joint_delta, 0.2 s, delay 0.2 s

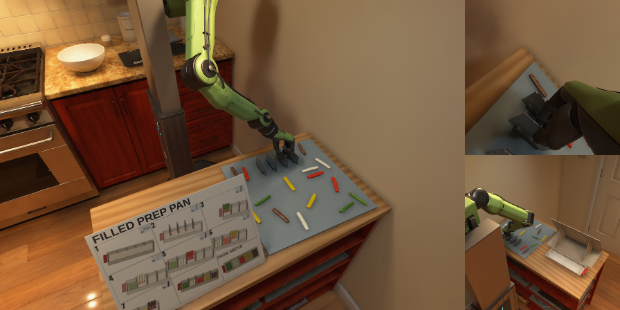R joints -37 42 82 -13 33, 239 -485 47, -1 -26 -96, 100 -4 0, 0, tips 15 37 125, 24 53 126, 7 52 126, -10 41 66. Torso joints 940. Base. Camera -293 -1124 830, 31 65 -69, 90 -44 -1

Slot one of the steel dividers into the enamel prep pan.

R490510511495512499t501508497i499498499m499495497r500500495 B500500500
